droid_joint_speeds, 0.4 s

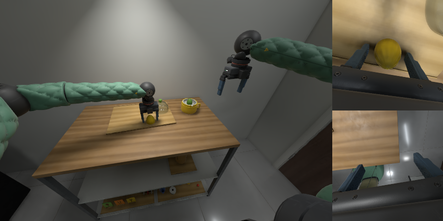R joints 135 80 -114 122 -73 103 -138, 563 -472 248, 0 0 -100, 0 -100 0, 110. L joints 96 22 -99 103 -86 82 -100, 715 -71 27, 0 0 -100, 1 -100 0, 80. Torso joints 462. Camera 146 -27 488, 79 -21 -57, -26 -97 0

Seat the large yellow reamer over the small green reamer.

[0.00, 0.00, 0.00, 0.00, 0.00, 0.00, 0.00, 0.00, 0.00, 0.00, 0.00, 0.00, 0.00, 0.00, 0.00, 0.57, 0.000]
